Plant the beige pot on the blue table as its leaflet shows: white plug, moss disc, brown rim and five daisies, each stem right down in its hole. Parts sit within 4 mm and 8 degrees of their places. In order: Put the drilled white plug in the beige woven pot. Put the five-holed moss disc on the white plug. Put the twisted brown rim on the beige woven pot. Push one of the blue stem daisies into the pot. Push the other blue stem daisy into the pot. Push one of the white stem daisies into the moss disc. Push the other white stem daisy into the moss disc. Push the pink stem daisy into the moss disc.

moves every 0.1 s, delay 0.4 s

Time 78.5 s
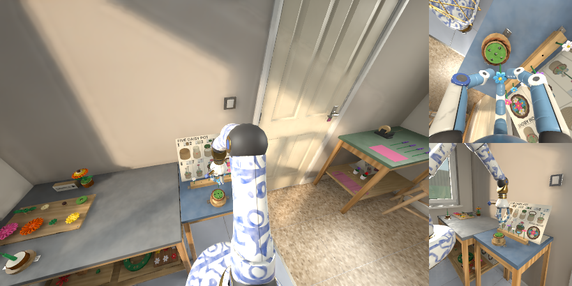C536 R509662383502600501465499594023t500480646i517509646m484510646e519550320

hold
R500500500
hold
hold
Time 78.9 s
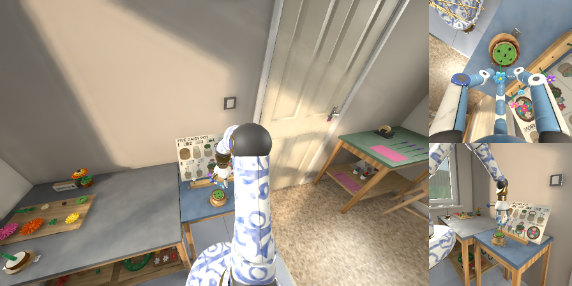C536 R512665380502600501465500594023t500480646i517509646m484510646e521549319

R500500500
R500502500
R500504501
R500505501
R500505500
R500505500
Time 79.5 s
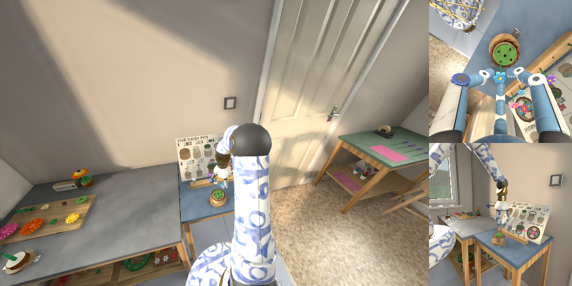C536 R512665380502600500465500594023t500480646i517509646m484510646e521549319

R500505500m512492494
R500504500
R500504500
R500505500
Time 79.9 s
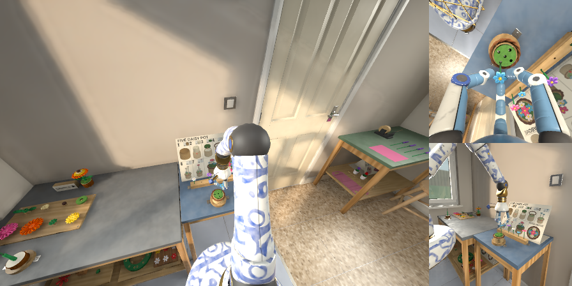C536 R512667380502600500465500594023t500480646i517509646m484510646e521550320

R500505500
R500505500
R500504500
R500504500
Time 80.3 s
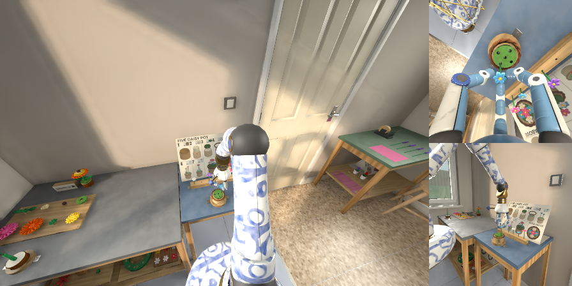C536 R512669380502600500465500594023t500479646i517509646m483509646e521551321

R500505499
R500505500
R500504500
R500504500
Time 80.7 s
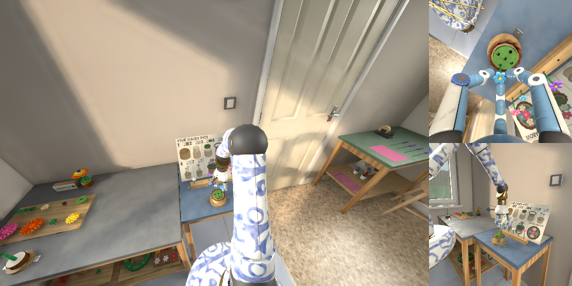C536 R512671380502600500465500594023t500479646i517509646m483509646e521552323

R500505500
R500505500
R501504499
R501504499
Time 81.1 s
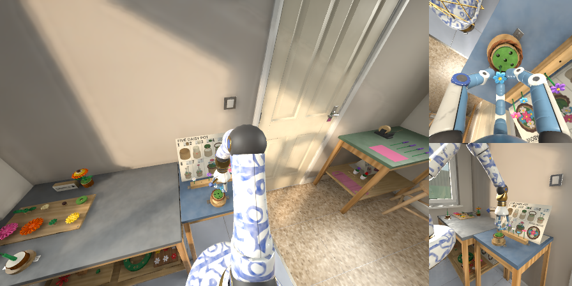C536 R512673380502600500465500594023t500479646i517509646m483509646e520553324

R500504500
R500504500
R500504500
R500505500
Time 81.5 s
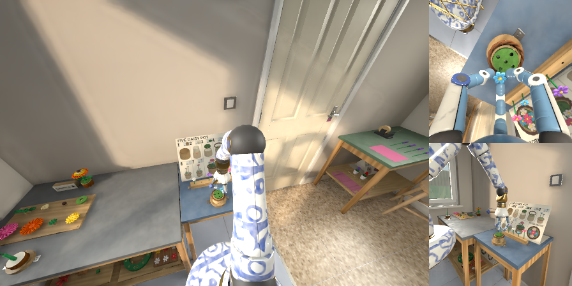C536 R512675380502600500465500594023t500479646i517509646m483509646e520554325

R500505500
R500504499
R500504499
R500505500
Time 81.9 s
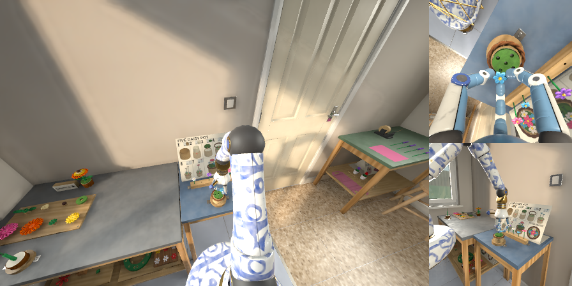C536 R512677380502600500465500593023t500479646i517509646m483509646e520555326

R500505501
hold
hold
hold
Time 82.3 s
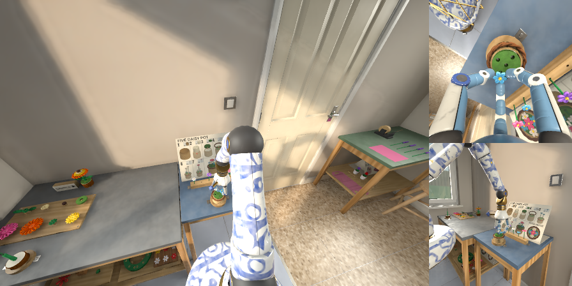C536 R512680380502600500464500593023t500479646i517509646m483509646e520556327

Rt500508497i490494496m509494496
Rt500503499i497498499m503498499
Rt500499500i501500500m499500500
Rt500499500i501500500m499501500
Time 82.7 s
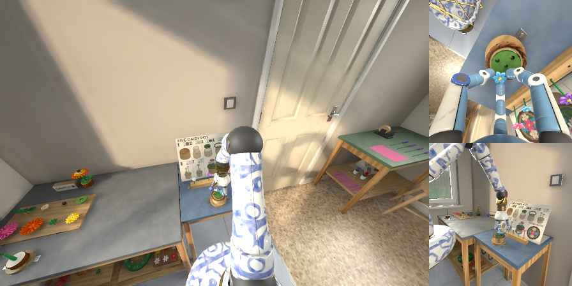C536 R512681380502600500465500593023t500479646i517509646m483509646e520556328

Rt500498500i502501500m499501500
Rt500498500m499501500
hold
Ri502501500m498501500
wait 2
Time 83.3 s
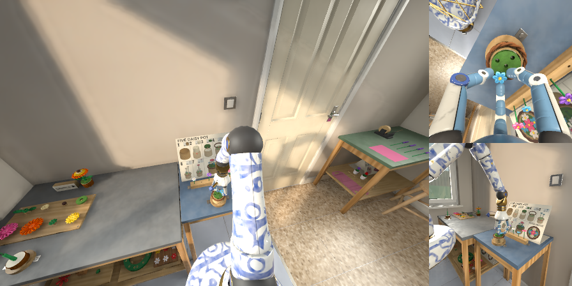C536 R512680380502600500465500593028t500477647i518510647m482511647e520556328

Ri501501500
hold
hold
R500493500
R500486501t500498500i501501500m498501500
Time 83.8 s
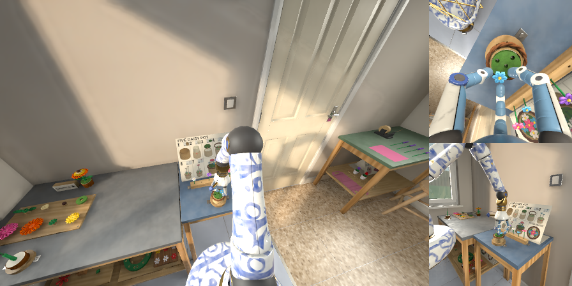C536 R512681380502600500465500593032t500476647i521512647m480512647e520556328

R502483510
R503483522500499501500
R505486536500498501500
R506490544
R506495548500499500500
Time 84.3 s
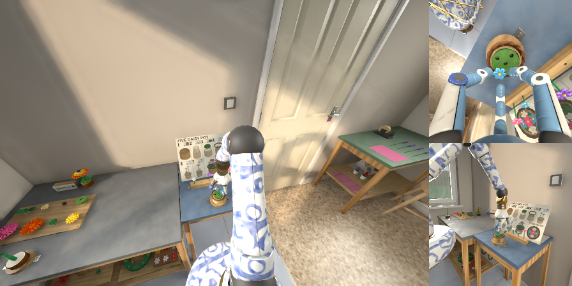C536 R512677380502600501465500594034t500475647i522512647m479512647e520555326

R507498547500498500500
R506503544
R505507536501499501500
R503510522
